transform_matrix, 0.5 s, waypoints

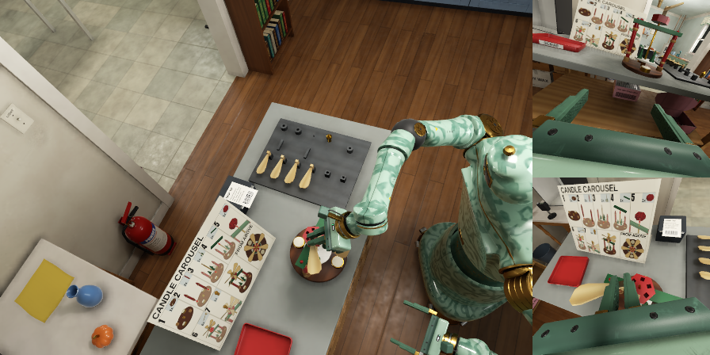R 668 85 269, 74 0 -67, -1 -100 -1, 10. L 432 289 17, 87 -47 -17, -47 -88 4, 110. Base. Camera 598 398 1263, 18 -46 -87, -98 1 -20
right matrix: 0.671 -0.009 0.741 0.668 -0.010 -1.000 -0.003 0.085 0.741 -0.006 -0.671 0.269; gripper: 0.010
left matrix: 0.164 -0.474 0.865 0.432 -0.049 -0.880 -0.473 0.289 0.985 0.035 -0.167 0.017; gripper: 0.110
base: 0.000 0.000 0.000

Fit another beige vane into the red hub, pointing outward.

right matrix: 0.647 -0.027 0.762 0.667 -0.011 -1.000 -0.026 0.081 0.763 0.008 -0.647 0.266; gripper: 0.000
left matrix: 0.163 -0.474 0.865 0.432 -0.049 -0.880 -0.473 0.289 0.985 0.035 -0.167 0.017
